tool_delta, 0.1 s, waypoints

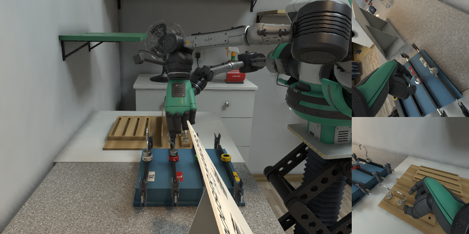R 34 344 1065, 9 82 -56, -99 0 -16, 20, tips 15 23 124, 15 72 125, 6 43 74, -10 40 66, -21 39 59. L -1 269 732, 2 94 34, -1 -34 94, 9, tips 15 -31 124, 16 -65 124, 6 -44 74, -10 -40 65, -21 -39 59. Base. Camera 421, 1 30 95, 100 -2 0

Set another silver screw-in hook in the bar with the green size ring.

R500500500500500500499t500500500i500499500m500500500l500500500 L500499502500495513498t500501501i499499501m500500501r499500501l500500501 B500500500
